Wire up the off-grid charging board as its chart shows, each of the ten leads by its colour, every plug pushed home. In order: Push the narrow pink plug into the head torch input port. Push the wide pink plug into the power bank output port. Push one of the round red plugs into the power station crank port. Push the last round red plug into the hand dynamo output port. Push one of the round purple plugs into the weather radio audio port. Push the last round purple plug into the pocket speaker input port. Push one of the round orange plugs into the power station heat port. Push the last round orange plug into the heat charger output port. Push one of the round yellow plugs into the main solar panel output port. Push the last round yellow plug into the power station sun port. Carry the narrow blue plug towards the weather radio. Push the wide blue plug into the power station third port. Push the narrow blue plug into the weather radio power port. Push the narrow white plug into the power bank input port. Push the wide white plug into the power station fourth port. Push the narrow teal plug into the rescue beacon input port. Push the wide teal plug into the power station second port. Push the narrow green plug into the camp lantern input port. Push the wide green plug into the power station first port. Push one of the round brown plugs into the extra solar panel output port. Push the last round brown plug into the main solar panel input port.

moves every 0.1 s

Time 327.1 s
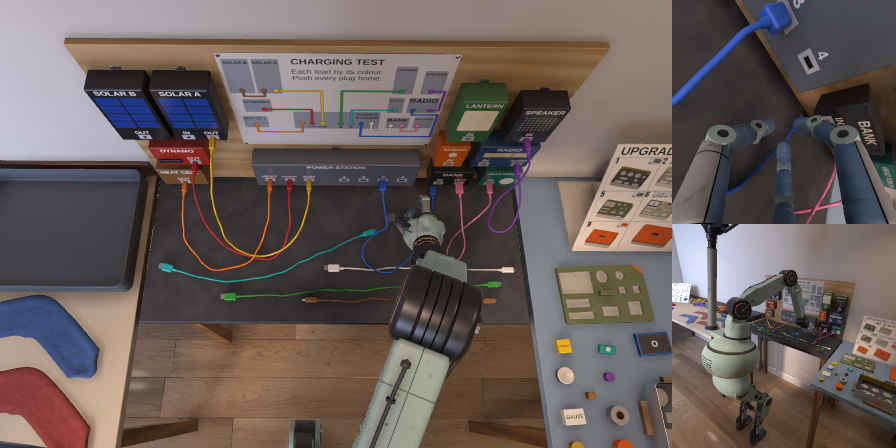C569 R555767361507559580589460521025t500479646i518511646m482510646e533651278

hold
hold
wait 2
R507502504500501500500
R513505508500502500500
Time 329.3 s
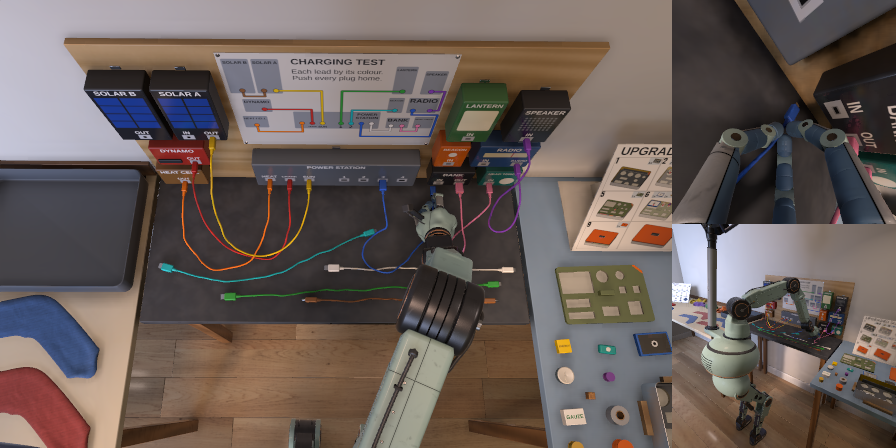C569 R565775368512559580590460516004t500491646i509506647m492506647e537662281

R499501495t500503501i496497500m503497500
R498501489t500505500i496497500m505496500
R497501485t500505500i495497500
R497501485t500506500i495497500m506495499
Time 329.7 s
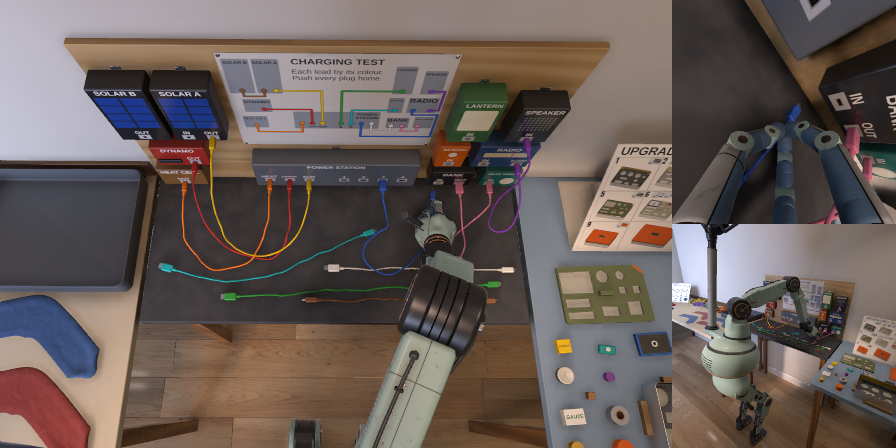C569 R564775363512559580590460515000t500493648i507504648m493506649e537660280

R497501485t500507499i493496499m507494498
R497501485t500505497i494496496m507495496
R497501485t500510495i489493493m512491493
R498501486t500511494i488492492m513491492
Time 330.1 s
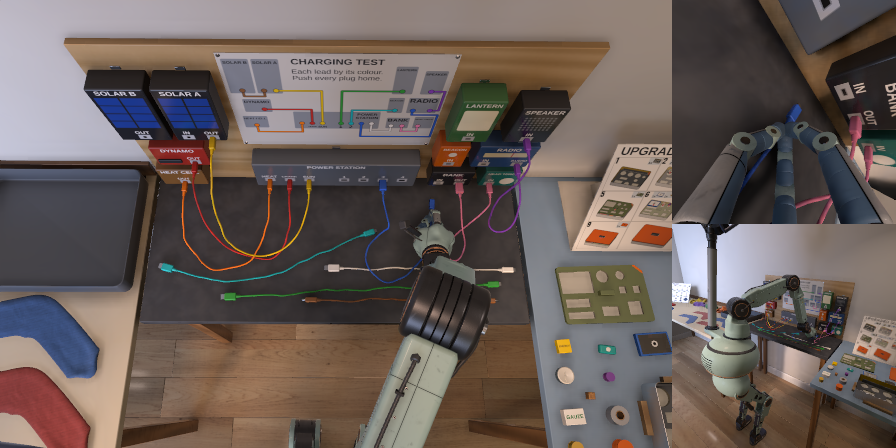C569 R563775357512559580590460516000t500494648i506504649m494505649e537657279

R499500491t500505496i493496495m507494494
Rt500492498i504502497m496501497
Rt500485499i511506498m488505498
Rt500485499i511506499m487506498
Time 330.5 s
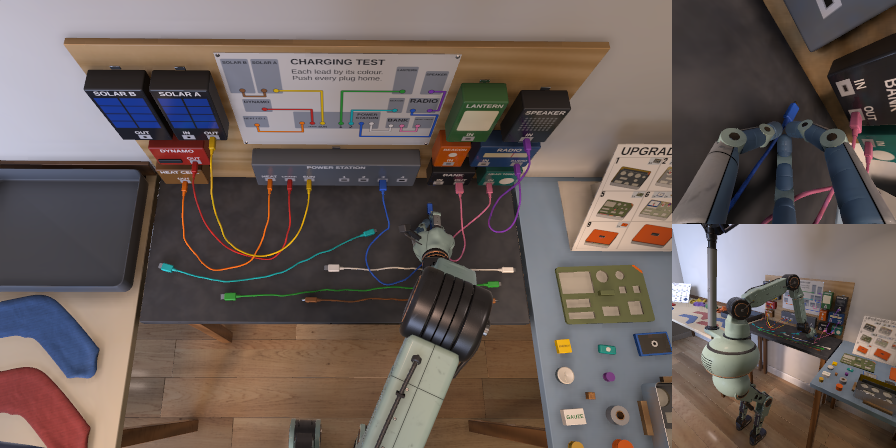C569 R563774356512559580590460515010t500487646i512507646m489507646e537657279

Rt500486500m489505500
Rt500488501m492504501
Rt500490501m493503501
Rt500491502
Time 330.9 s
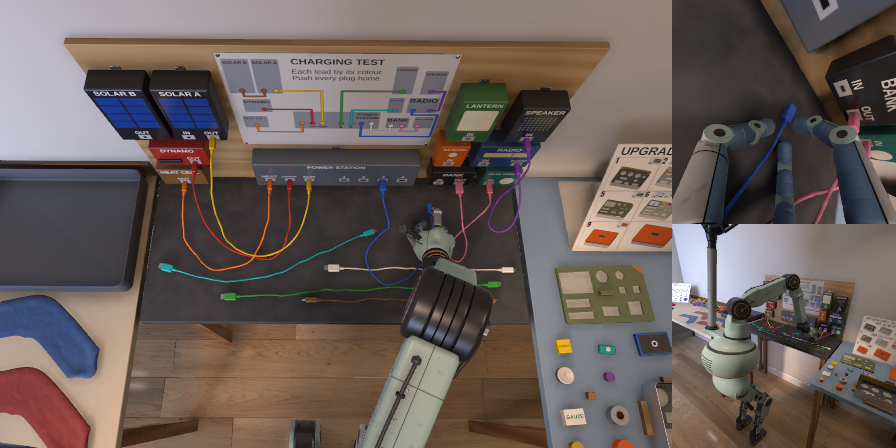C569 R563774356512559580590460515025t500480644i518510646m483511645e537656279

Rt500496502i497498499m500499500
R500502500t500502501i493496497m505495499
hold
R500501500
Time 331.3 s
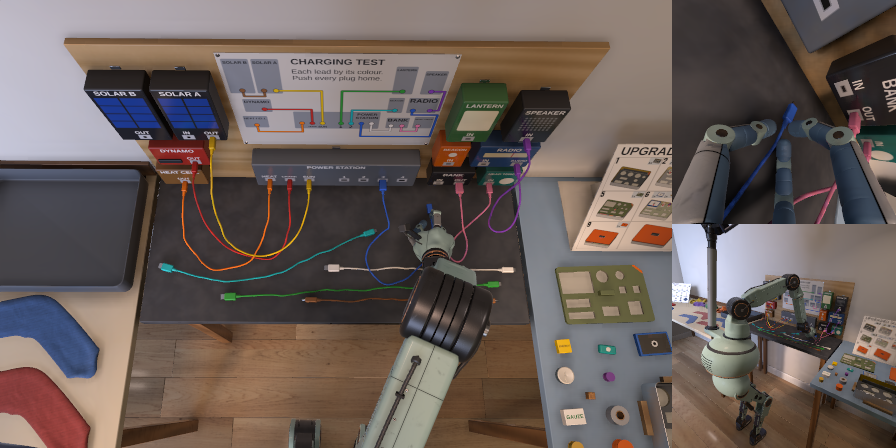C569 R563774356512559580591460516015t500482644i512507644m487507644e537656279

Rt500497502i506503502m495503502
R500499500t500496503
R500497500t500495503m495503502
R500495500t500496503m497502501
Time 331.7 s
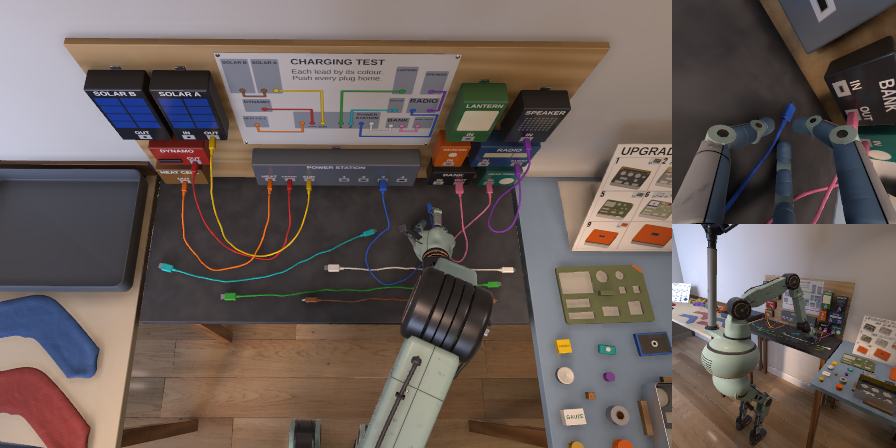C569 R563773356512559580591460516026t500478647i518510646m482510646e537656278

R500492500500501500500
R500490499500502500500t500500499
R499491498500504500500t500501499
R499494497500506500500t500501499
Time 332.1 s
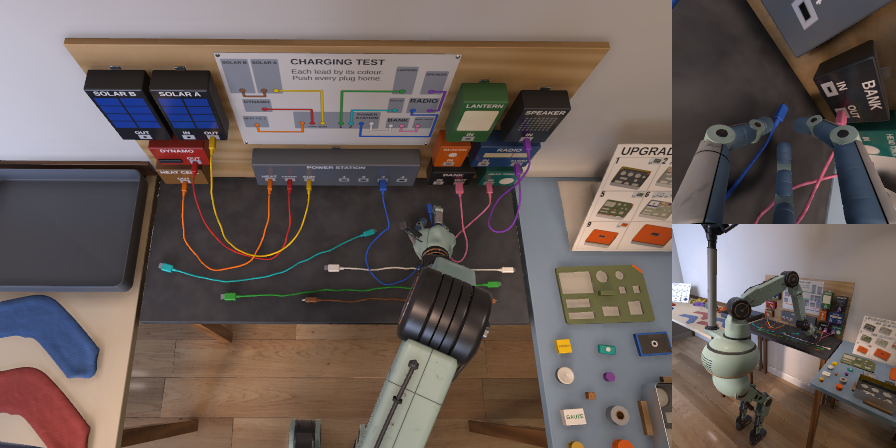C569 R563769355516559579591461511027t500478647i518510646m481511647e536652277

R499497496500506500500
R499497496500506500500
R499497496500506500500
R499498496500505500500
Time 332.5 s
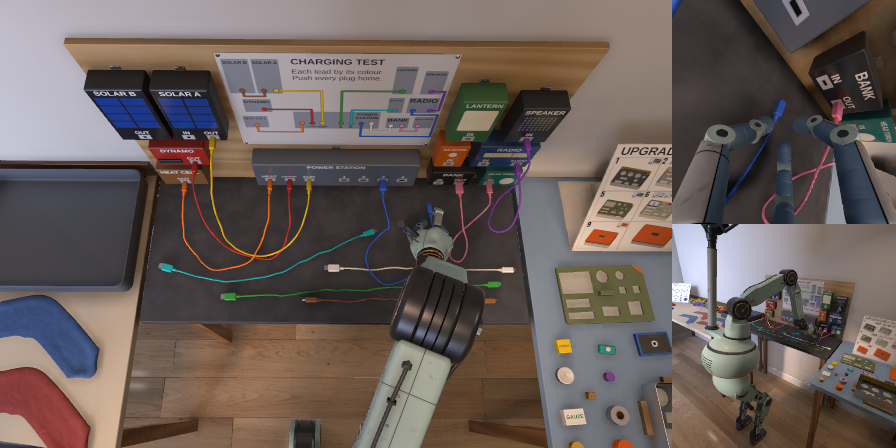C569 R562768353522559578592461503027t500478647i518510646m481511647e533650277

R500499498500503500500
R500499499
R500499499500501500500
hold
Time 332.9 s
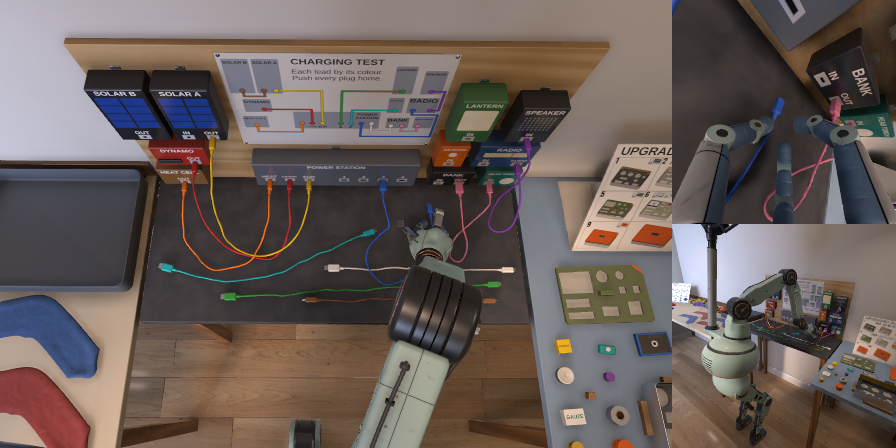C569 R563768352524559577592461501027t500478647i518510646m481511647e532649277

hold
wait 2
R500501508500495500500
R501502517500491500500
R502503520500489500500
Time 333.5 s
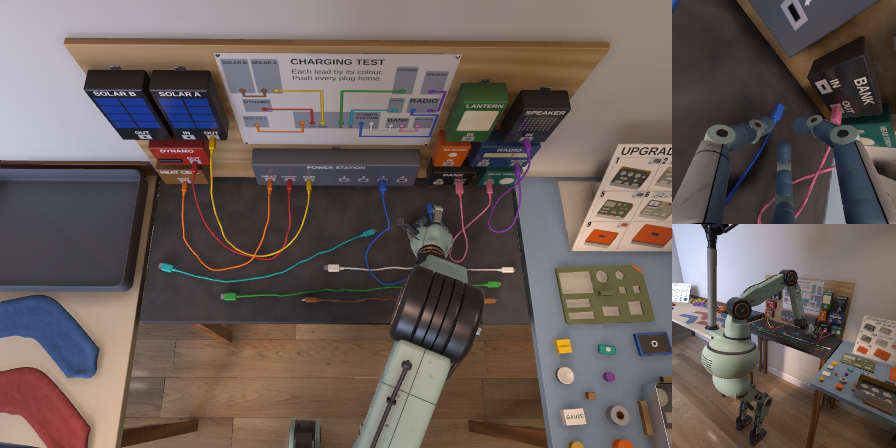C569 R562768355521559578592461505027t500478647i518510646m481511647e533651278

R503502519500489500500
R502504516500490500500
R501506513500493500500i501501500
R501508508500496500500
